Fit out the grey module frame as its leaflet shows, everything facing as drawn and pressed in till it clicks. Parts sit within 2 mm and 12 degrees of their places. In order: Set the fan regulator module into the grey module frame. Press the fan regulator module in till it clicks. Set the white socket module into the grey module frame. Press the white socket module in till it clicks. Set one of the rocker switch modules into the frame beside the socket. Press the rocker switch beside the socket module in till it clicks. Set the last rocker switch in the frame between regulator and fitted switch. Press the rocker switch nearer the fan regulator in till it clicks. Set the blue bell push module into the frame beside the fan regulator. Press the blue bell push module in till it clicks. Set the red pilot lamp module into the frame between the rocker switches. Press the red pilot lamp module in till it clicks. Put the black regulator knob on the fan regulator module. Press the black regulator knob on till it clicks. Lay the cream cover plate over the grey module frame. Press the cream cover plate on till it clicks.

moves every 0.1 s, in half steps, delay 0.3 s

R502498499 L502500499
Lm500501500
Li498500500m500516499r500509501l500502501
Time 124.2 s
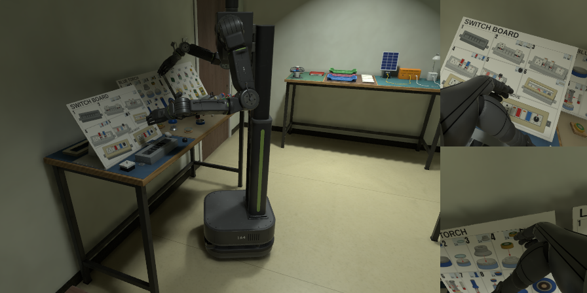C524 R411572718472561426425534557081t513490603i518589604m503590605r489590602l476588586e513561749 L430604573482557580598504519080t513510603i518411604m503411605r489410602l476412586e530582568

Li497500500m500537488r500536496l502520506
Li496500500m501546468r502553473l505545497
Li497500500m502534464r502543457l506551473
Lm501514474r502519463l503531461
Ll501509472
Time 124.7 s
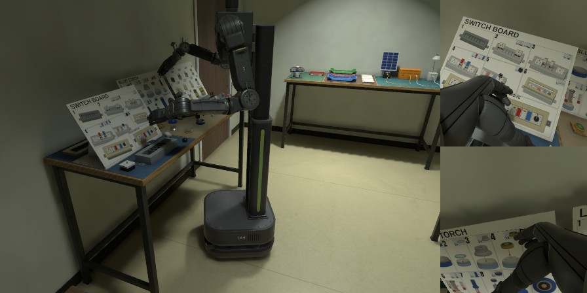C524 R411572718472561426425534557081t513490603i518589604m503590605r489590602l476588586e513561749 L430604573482557580598504519068t513510603i515411604m504449591r489448595l479436591e530582568

Lm500501494l500499487
Lr500499496l501499495
L500500494500498500500t500495501i500504501
L498502487498494499500
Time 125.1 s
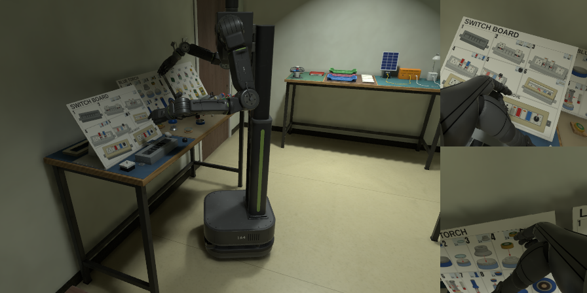C524 R411572718472561426425534557081t513490603i518589604m503590605r489590602l476588586e513561749 L430604573482557580598504519061t513511603i513411604m505463565r491467559l482468553e530582568

L494506471495488496500t500495501i500505501
L489512453493482494500t500493502i500507502m500500499
L484516435490474491500t500482502i500518502m500500498r500500498l500500498
L479522417488466490500t500495501i500505501m500500499r500500499l500501500
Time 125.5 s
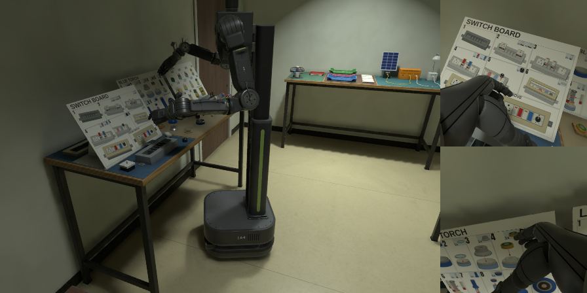C524 R411572718472561426425534557081t513490603i518589604m503590605r489590602l476588586e513561749 L429605571480558579598504522053t513506604i513416605m505464563r491466556l482467550e530582568

L476524405485460487500t500486500i500514500m500500498r500500498l500500499
L475526401485458487500t501475497i501524497m501500497r500500497l500500498
L473526400483458487500i502525497l501500498
L473526400483458487500t500519498i500480498m500500502r500500502l500500501
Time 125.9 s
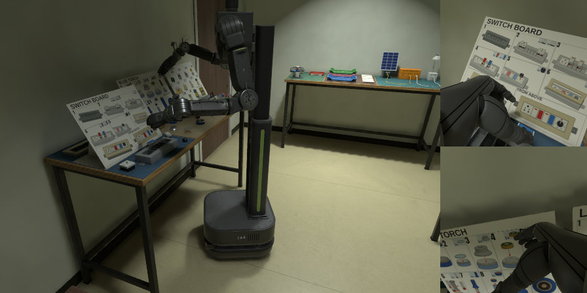C524 R411572718472561426425534557081t513490603i518589604m503590605r489590602l476588586e513561749 L425608559471564571593500538035t513494606i513428607m505464561r492466555l482467549e528582566

L471528400483458487500m500500502
L472528398483456487500t499525499m500500503r500500502
L471528400483456487500i499492499r500500501l500500501
L473528400483456487500
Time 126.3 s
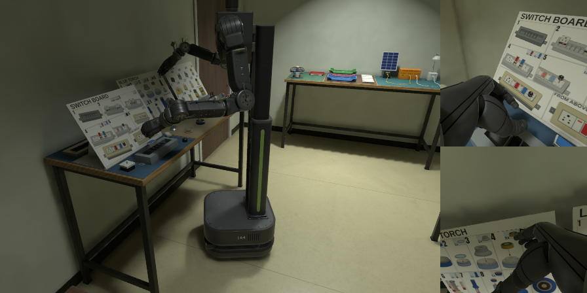C524 R411572718472561426425534557081t513490603i518589604m503590605r489590602l476588586e513561749 L420613542461572557581497558036t513494606i513426606m505464561r492467555l482467549e523583564

L472528404483458487500
L472530412485460487500
L473532428487466488500
L477534445490474491500
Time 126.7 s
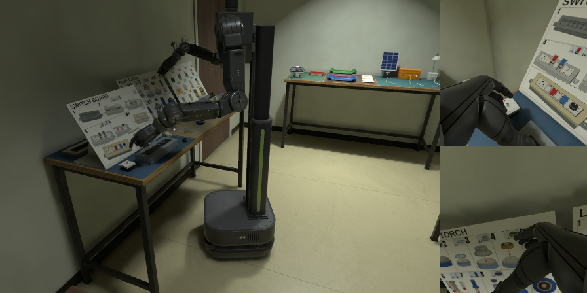C524 R411572718472561426425534557081t513490603i518589604m503590605r489590602l476588586e513561749 L415618525455579541564498576049t512503604i512418605m506464562r492467555l482467550e514583564

L481530465492482493500
L489524482
L493516494
hold
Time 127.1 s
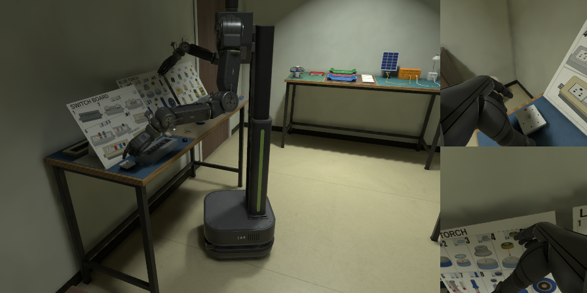C524 R411572718472561426425534557081t513490603i518589604m503590605r489590602l476588586e513561749 L411624514454584528551499586049t512503604i512418605m506464562r492467555l482467550e505583564

hold
hold
hold
hold
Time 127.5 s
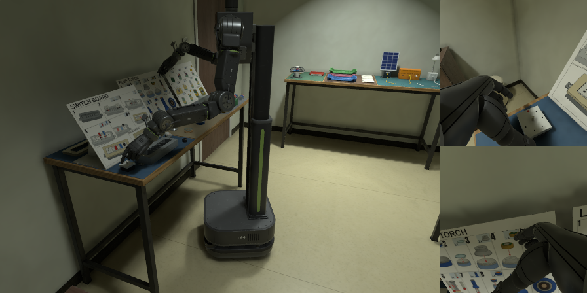C524 R411572718472561426425534557081t513490603i518589604m503590605r489590602l476588586e513561749 L410626513454585526549500587049t512503604i512418605m506464562r492467555l482467550e503583565

hold
L504498499
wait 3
Lt500498500i500501500
L498504501t500494500i500505500
L493510504t500494500i500505500
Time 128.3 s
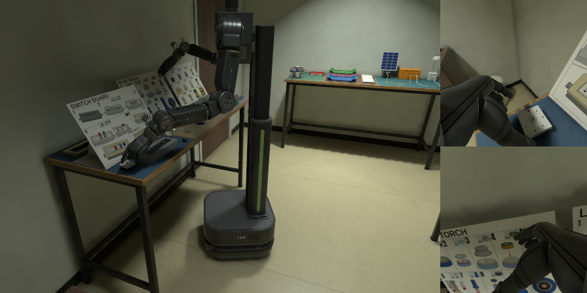C524 R411572718472561426425534557081t513490603i518589604m503590605r489590602l476588586e513561749 L410626513454585526549500587049t512503604i512419605m506464562r492467555l482467550e503583565

L485522510500498500500t500494500i500505500
L480530513t500494500i500505500
L477536514t500495500i500505500
L479536515t500496500i500505500
L484528512t500497500i500505500
